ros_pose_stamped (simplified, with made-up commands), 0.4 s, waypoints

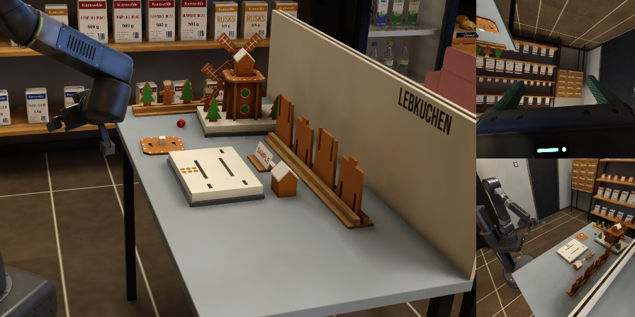R 434 3 254, 51 73 -45, -85 49 -16, 110. Base. Camera -701 -844 775, 85 34 -40, 39 -92 4
pose: {position: {x: 0.4339, y: 0.0031, z: 0.2537}, orientation: {x: -0.461, y: 0.715, z: 0.200, w: 0.486}}
gripper: {position: 0.1100}
base: {forward: 0.0000, left: 0.0000, turn_left: 0.000}

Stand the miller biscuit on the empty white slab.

pose: {position: {x: 0.4340, y: 0.0026, z: 0.2537}, orientation: {x: -0.461, y: 0.715, z: 0.200, w: 0.486}}
base: {forward: 0.1002, left: 0.0834, turn_left: -0.207}
